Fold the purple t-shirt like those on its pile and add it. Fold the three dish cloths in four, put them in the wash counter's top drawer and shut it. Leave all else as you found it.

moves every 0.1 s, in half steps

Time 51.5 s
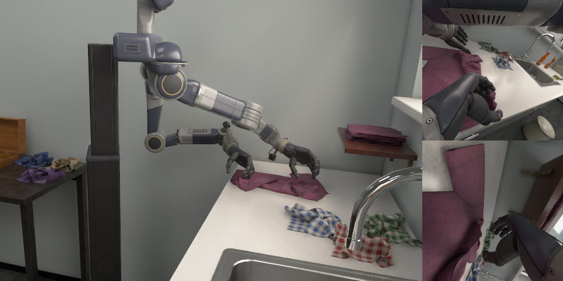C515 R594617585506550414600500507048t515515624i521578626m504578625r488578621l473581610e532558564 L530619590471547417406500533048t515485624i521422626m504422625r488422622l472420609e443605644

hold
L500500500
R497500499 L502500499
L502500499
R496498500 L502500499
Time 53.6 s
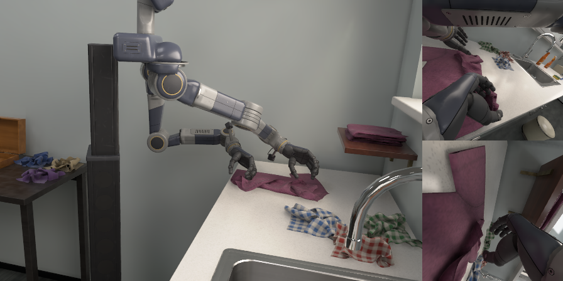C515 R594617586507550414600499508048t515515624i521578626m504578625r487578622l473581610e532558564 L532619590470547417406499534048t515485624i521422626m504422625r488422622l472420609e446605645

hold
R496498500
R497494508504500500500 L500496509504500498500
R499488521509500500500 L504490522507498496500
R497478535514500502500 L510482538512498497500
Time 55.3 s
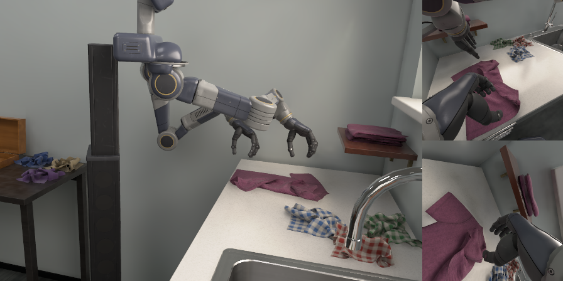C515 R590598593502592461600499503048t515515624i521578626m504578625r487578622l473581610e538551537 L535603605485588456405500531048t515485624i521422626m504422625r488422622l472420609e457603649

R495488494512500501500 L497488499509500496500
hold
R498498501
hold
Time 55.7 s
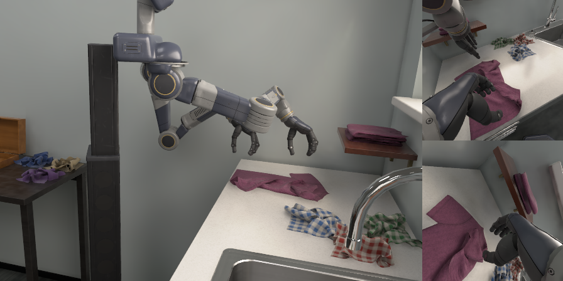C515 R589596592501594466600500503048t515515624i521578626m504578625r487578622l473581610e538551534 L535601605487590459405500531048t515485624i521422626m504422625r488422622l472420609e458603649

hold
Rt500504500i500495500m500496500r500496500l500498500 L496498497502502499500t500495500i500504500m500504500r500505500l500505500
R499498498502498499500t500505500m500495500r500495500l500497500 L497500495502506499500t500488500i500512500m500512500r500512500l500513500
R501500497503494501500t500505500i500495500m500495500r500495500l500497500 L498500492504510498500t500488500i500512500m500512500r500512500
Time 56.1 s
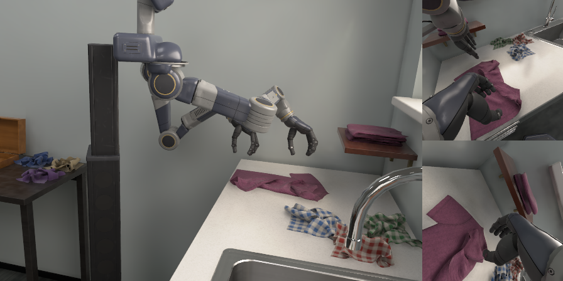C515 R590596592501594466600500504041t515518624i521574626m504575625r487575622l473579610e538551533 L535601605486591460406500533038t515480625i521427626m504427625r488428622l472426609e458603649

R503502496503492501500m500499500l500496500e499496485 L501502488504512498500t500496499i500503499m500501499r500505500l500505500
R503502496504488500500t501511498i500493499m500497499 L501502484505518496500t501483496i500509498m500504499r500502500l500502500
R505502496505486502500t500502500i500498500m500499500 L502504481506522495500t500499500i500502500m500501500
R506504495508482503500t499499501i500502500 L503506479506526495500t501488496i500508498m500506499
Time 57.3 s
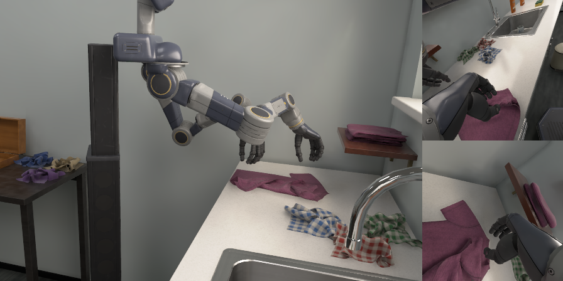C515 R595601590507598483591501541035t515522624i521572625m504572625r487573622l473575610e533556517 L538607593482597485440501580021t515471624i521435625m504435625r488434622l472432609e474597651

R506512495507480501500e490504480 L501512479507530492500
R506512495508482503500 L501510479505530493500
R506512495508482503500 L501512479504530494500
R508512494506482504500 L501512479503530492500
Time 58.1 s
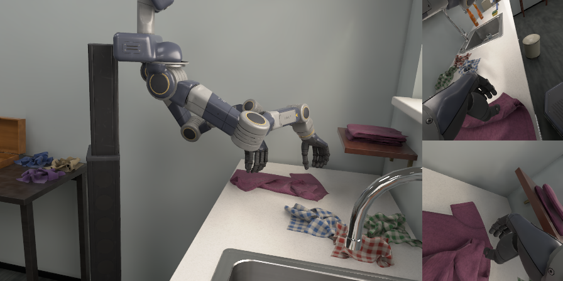C515 R600608588505600494577500564035t515522624i521572625m504572625r487573622l473575610e529559512 L540612584490600498483501599022t515471624i521435625m504435625r488434622l472432609e484591649

R506520495504482505500 L500516482500530491500
R505522497504482505500 L499520485500530491500
R505522497504484505500 L498522487500530491500
R502524499504484505500 L497524490501526493500
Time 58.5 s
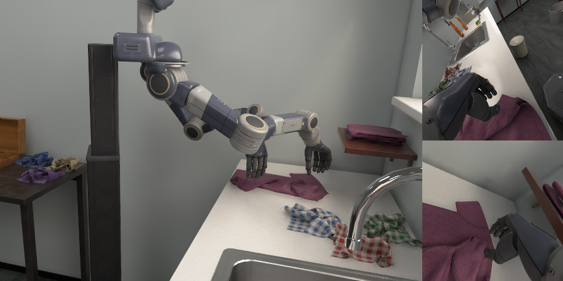C515 R601613587502600498568501574035t515522624i521572625m504572625r487573622l473575610e529562513 L541617580497600500506501600022t515471624i521435625m504435625r488434622l472432609e487589647

R500526500504486503500 L496524493501522493500
R498526501e499508507 L495526494500518496500
R496526500502498499500e500506504 L496530495501510497500
R496520500e498508505 L497524499500504500500
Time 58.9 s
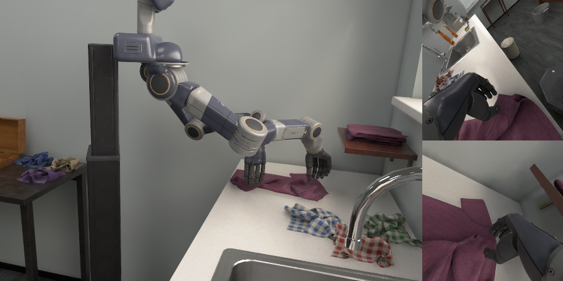C515 R602619587500600500563500578035t515522624i521572625m504572625r487573622l473575610e528564514 L541623579500600501519499598022t515471624i521435625m504435625r488434622l472432609e488588646

R498512501 L496516502500502500500
R498504501
hold
R496498502 L498498501
hold
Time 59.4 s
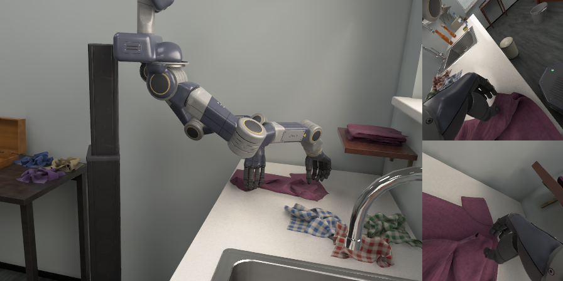C515 R602621587500600500563500578035t515522624i521572625m504572625r487573622l473575610e528565514 L541625578500600501520499598022t515471624i521435625m504435625r488434622l472432609e487588645

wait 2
R497498504
L497498504
hold
R496498502
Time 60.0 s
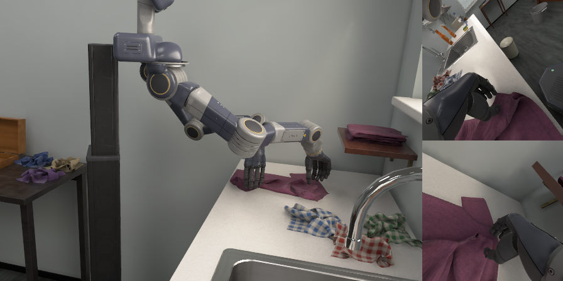C515 R602621587500600500563500578035t515522624i521572625m504572625r487573622l473575610e528565515 L541625579500600501520499598022t515471624i521435625m504435625r488434622l472432609e487588646

hold
hold
R496502502 L496502502
R498506501
R498512501 L498504501
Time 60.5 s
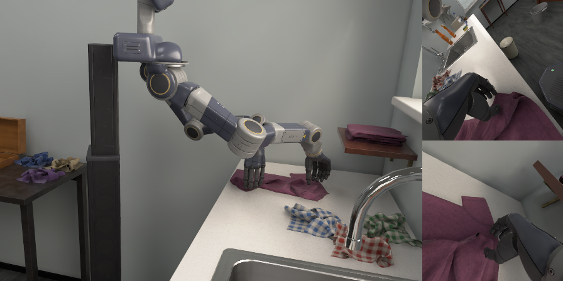C515 R602622587500600500563500578035t515522624i521572625m504572625r487573622l473575610e528565515 L540626579500600501520499598022t515471624i521435625m504435625r488434622l472432609e487589646

R498514501 L498506501
R497514499498500501500 L496506502497502499500
R497514499 L496506502
R498512501 L499506503
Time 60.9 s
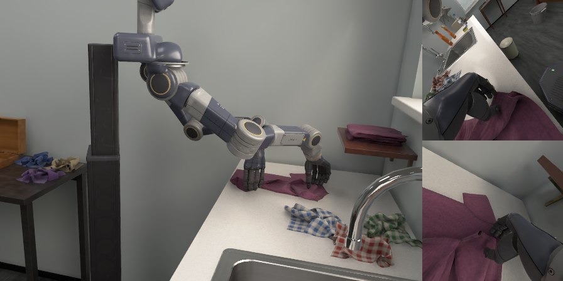C515 R602626587500600499562501578035t515522624i521572625m504572625r487573622l473575610e527566516 L541627579500600500521500598022t515471624i521435625m504435625r488434622l472432609e487589646

R498508501
L496502502
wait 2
Lt501500501
hold
L498502501
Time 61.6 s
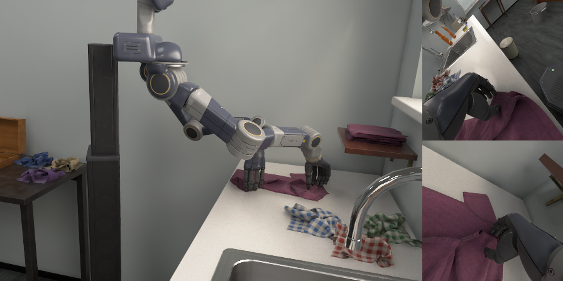C515 R602626587500600499563500578035t515522624i521572625m504572625r487573622l473575610e527567516 L541628579500600500521500598021t515471625i521435625m504435625r488434622l472432609e487589646

L496504502
L496506502
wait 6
Lt500501500
hold
hold
hold
hold
Lt500501500
hold
hold
hold
Rt500505500i500495500m500495500r500495500l500496500 Lt500496500i500504500m500505500r500506500l500505500
hold
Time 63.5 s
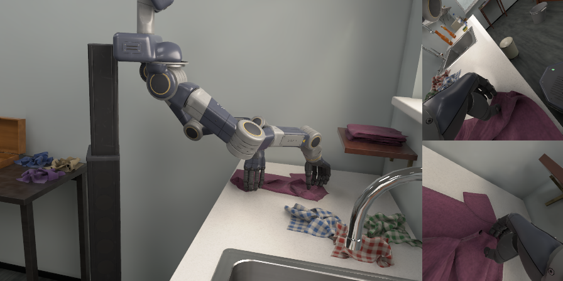C515 R602626587500600499563500578030t515524624i521569625m504569625r487570622l472573610e527567516 L541628579501600500521500598018t515470624i521437625m504437626r488437622l472435609e487589645

Rt500505500i500495500m500495500r500495500l500496500 Lt500496500i500504500m500506500r500506500l501505500
Rt500504500i500495500m500495500r500495500l500495500 Lt500496500i500504500m500506500r500506500l501505500
Rt500504500i500495500m500495500r500495500l500495500 Lt500496500i500504500m500506500r500506500l500505500
Rt500504500i500495500m500495500r500495500l500495500 Lt500496500i500504500m500506500r500506499l500505500
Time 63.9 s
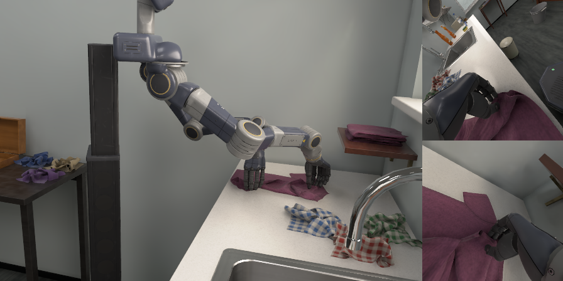C515 R602626587500600499563500578018t515530624i521563626m504563626r487564622l472567610e527567516 L541628579501600500521500598008t515466624i521442625m504445626r488445622l472442609e487589646

Rt500504500i500494500m500495500r500495500l500494500 Lt500495500i500504500m500506500r500506499l500505500
Rt500504500i500494500m500495500r500495500l500494500 Lt500495500i500505500m500506500r500506500l500505500
Rt500504500i500494500m500494500r500495500l500494500 Lt500495500i500505500m500506499r500505500l500505500
Rt500505500i500494500m499494500r500495500l500494500 Lt501494500i500505500l500505500
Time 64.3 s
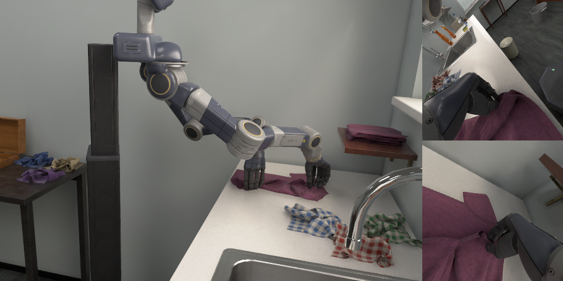C515 R602626587500600499563500578007t515534624i521556626m504556626r487557622l472559610e527567516 L541628579500600500521500598000t515461625i521447625m504452626r487452622l472448609e487589645

Rt500505500i500494500m499494500r500495500l500494500 Lt500494500i500505500l500504500
Rt500505500i500494499m500494499r500495500l500494499 Lt500493500i500505499r500501500
Rt500505500i500493498m500494499r500495500l501494499
Rt500506500m500495500r500495500l501494500 Lt501487495i499507497m501505498
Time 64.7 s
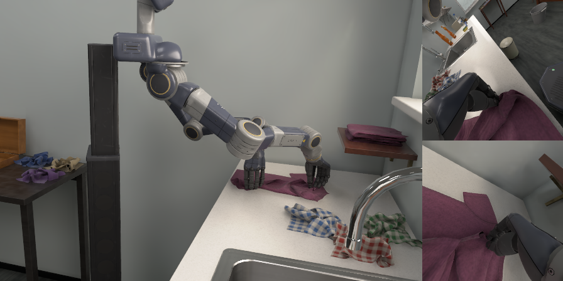C515 R602626587500600499563500578000t515538625i521551626m504550625r487551622l472552609e527567516 L541628579500600500521500598000t514459626i521450625m503452625r487453622l472451609e487589645

Rt500508499r500495500 Lt504470487i498516493m501508496
Rt501513496i499494498m501497499l500498500 Lt506457476i497523488m502512493
Rt503529487i498485493m501492495 Lt507457476i497523488
Rt505541477i497477489m501488493
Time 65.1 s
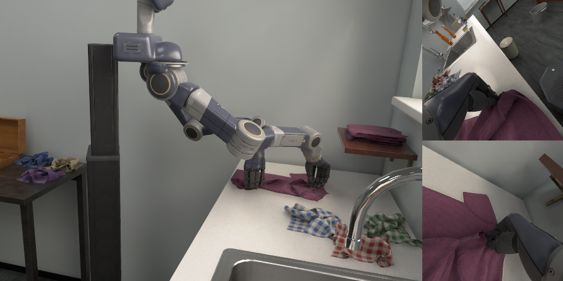C515 R602626587500600499563500578000t515541625i523551626m504549626r487547622l472549609e527567516 L541628579500600500521500598000t513452624i522452625m503454625r487453622l472451609e487589646

Rt506542476i496476488m501488493
hold
hold
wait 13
R497494499 L496498500
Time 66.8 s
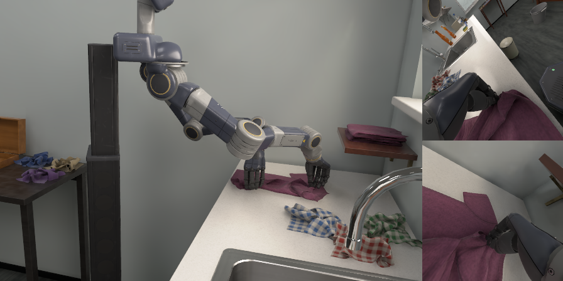C515 R602626587500600499563500578000t515543624i522551626m507550626r487547622l472549609e527567516 L541628579500600500521500598000t513452624i522452625m503454625r487453622l472451609e487589646

R496486500 L494494501
R495474498 L493484499500498500500
R493464495 L490478498
R492460493502498499500 L488476497
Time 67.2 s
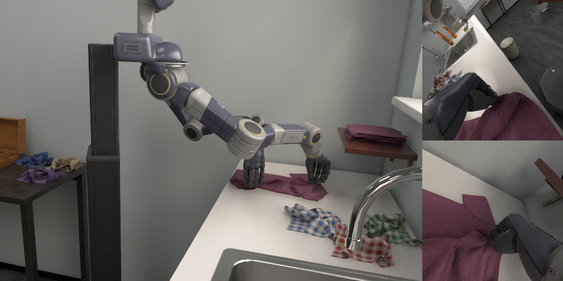C515 R601622586500600499563500578000t515543624i522551626m507550626r487547622l472549609e527566514 L540625578500600500520500598000t513451624i522452625m503453625r487453622l472451609e486589646

R491462491 L485478496501500502500
R491462487501498502500e503482483 L485480496
R488464486 L485482496500502500500
R488464484500498500500 L483484497t502504501i499499500m501496500r500496500l500498500
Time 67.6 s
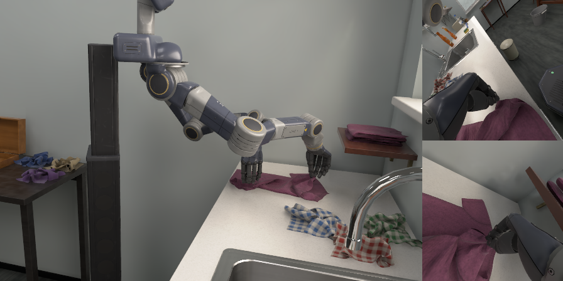C515 R600614583500600500562500579000t515543624i522551626m507550626r487547622l472549609e527563510 L537621577500600500520500598000t513451624i522452625m503453625r487453622l472451609e486590646

R486466480500496500500 L481484498500502500500t502505500i499498500l501496500
R486466476500496500500 L481486498500502500500t502505501i499500500
R485468474500496500500 L481488498500502500500t502492496i499507497m501501499l500498500
R485472474 L479490499500502500500t503484494i499511496m501503499
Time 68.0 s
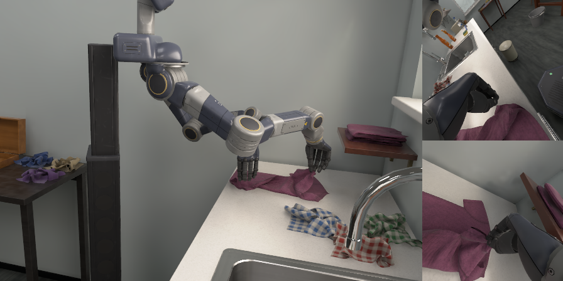C515 R597607578500600501559500580000t515543624i522551626m507550626r487547622l472549609e525561505 L533618576500600500522500598000t514455624i522448626m504451624r487449622l473447609e485590646

R487476473500498500500 L480492501500502500500t502492497i499507498m500501500
R488480479 L485496501t501499499i499503499m499500500
R492486488498498501500 L491498500t500503500i499502499m499498500
R496494495 L494500501
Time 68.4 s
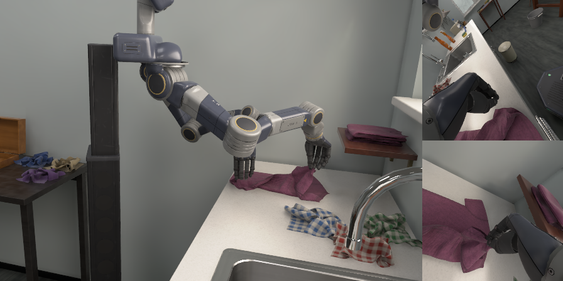C515 R595603573500600500558500581000t515543624i522551626m507550626r487547622l472549609e523560501 L530617576500600500523500597000t514455623i522448626m503451625r487449622l472447609e484591646

Lt500500499i500502499
Lt501499499m500499501
hold
L498498501
hold
hold
Lt501499499i500501500m500501500
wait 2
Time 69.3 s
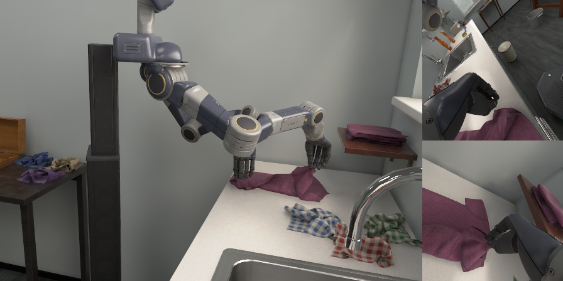C515 R595603573499600500558500581000t515543624i522551626m507550626r487547622l472549609e523560501 L530617576500600500523500597000t514456622i522448626m503450625r487449622l472447609e484591646

R496496497 Lt500501500i500499500m500498500r500498500l500498500
R495492494 L496498502t500510502i502490502m499490501r500491501l499490501
R492486488502498499500 L496496502500502500500t500521501i501481501m500479502r500480501l499482501
R490480480e495490485 L498494501t500522501i500481501m501480501r500484500l500485500
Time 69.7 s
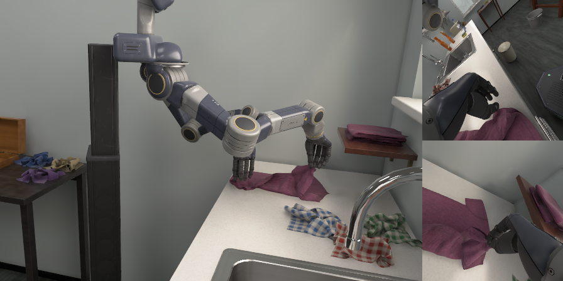C515 R595601571500600501558500582000t515543624i522551626m507550626r487547622l472549609e522560500 L530617576500600500523500597021t514470624i523435627m503435627r487435623l471434610e484591646

R489478474499498498500 L498494501t501515500i499485499m501487499l501488499
R488478470 L496494502t501506500i498494498r500494499l501493499
R488478470500498500500 L497494504499500498500
R488482470500496500500
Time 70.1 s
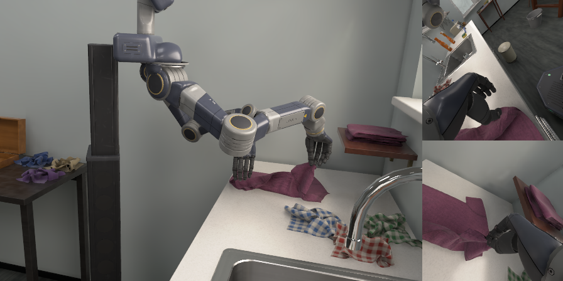C515 R593596564500600500557499582000t515543624i522551626m507550626r487547622l472549609e519558495 L530616576500600500524500597039t514480624i521426625m503427625r487427621l472425609e485591646

R487488469 L498496501
R487490469500498500500 Lt501499501i500501500
R489494468500498500500 L498496501
R488498466500498500500
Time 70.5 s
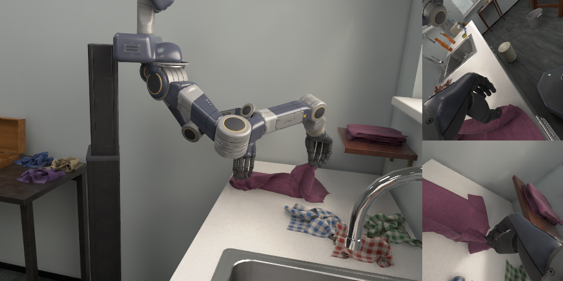C515 R591595556501600500555499583000t515543624i522551626m507550626r487547622l472549609e516559491 L531615576500600500524500597038t515480625i521427625m503427625r487427621l472424609e485591646

R486500467500496500500 L498496501
R486500467e483498484
R486500467 L498496501
R488500466498498501500
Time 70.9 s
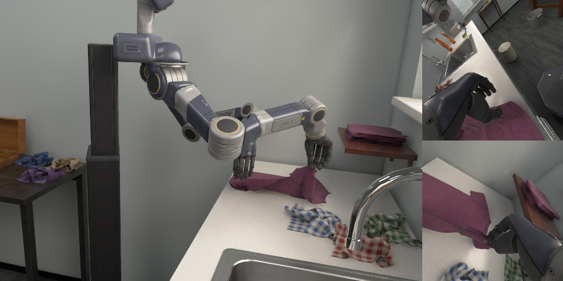C515 R588595549500600500554500584000t515543624i522551626m507550626r487547622l472549609e511559487 L531615576500600500524500597038t515479625i521427625m503427625r487427621l472424609e485590646

R487500469
R489500472500498500500 L499498503
R491500482
R495500489500498500500
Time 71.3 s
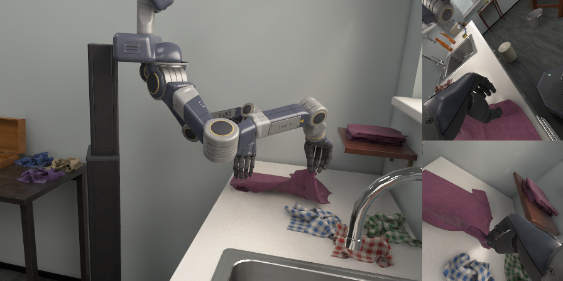C515 R587596543500600500553500585000t515543624i522551626m507550626r487547622l472549609e508560485 L531615576500600500524500597038t515479625i521427625m503427625r487427621l472424609e485590646

hold
hold
hold
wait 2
L497498499499496498500
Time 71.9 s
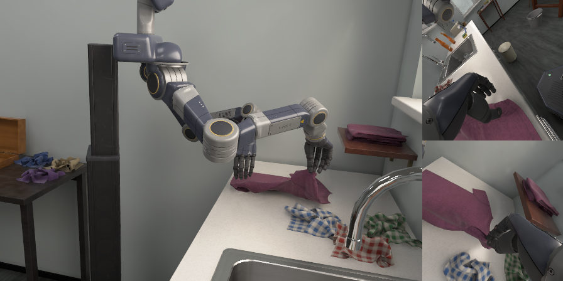C515 R587596543500600500552500585000t515543624i522551626m507550626r487547622l472549609e508560485 L531615576500600500523500597038t515479625i521427625m503427625r487427621l472424609e485590646

L496498497499490498500
L496500497500486496500
L496500495501482493500
L496498493501478493500
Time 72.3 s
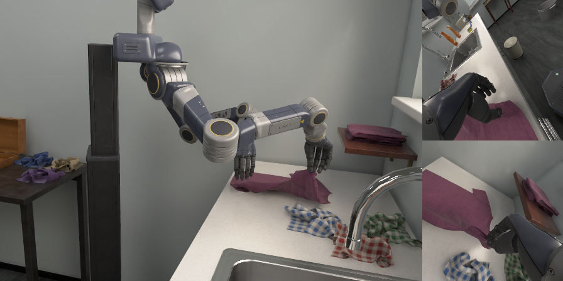C515 R587596543500600500552500585000t515543624i522551626m507550626r487547622l472549609e508560485 L531615575504600501511499599038t515479625i521427625m503427625r487427621l472424609e482592646

L496500491501476493500
L496500491500472491500
L494502492500470491500
L494502492500470491500
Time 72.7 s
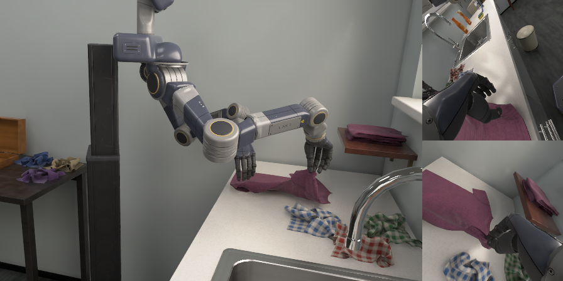C515 R587596543500600500552500585000t515543624i522551626m507550626r487547622l472549609e508560485 L531615573510600502490499599038t515479625i521427625m503427625r487427621l472424609e477596646

L496500493502470490500
L496500493502472490500
L496502493500472491500
L496504493500470491500
